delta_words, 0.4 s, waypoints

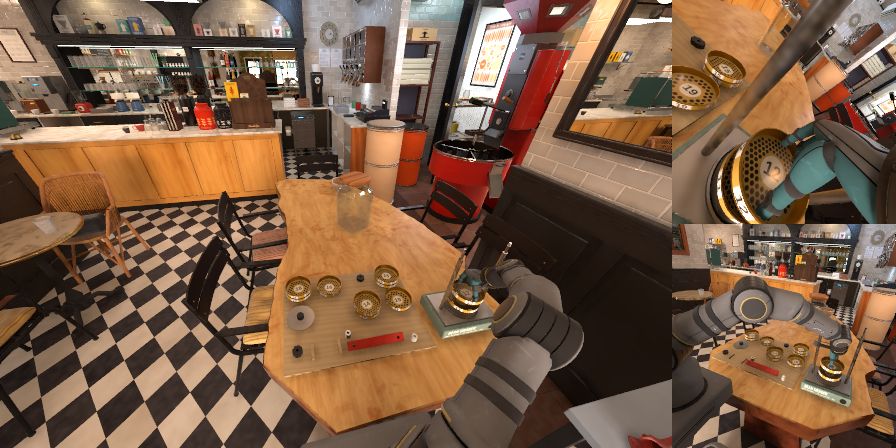R 457 643 539, 0 100 0, -5 0 100, 52, tips 6 -7 104, 16 79 107, 5 37 63. Base. Camera 788, 0 56 83, 100 0 0

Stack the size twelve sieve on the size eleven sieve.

R left 2 up 2 away 1 tipaway 0 open 28t498480490i501519493m500500500 B500500500
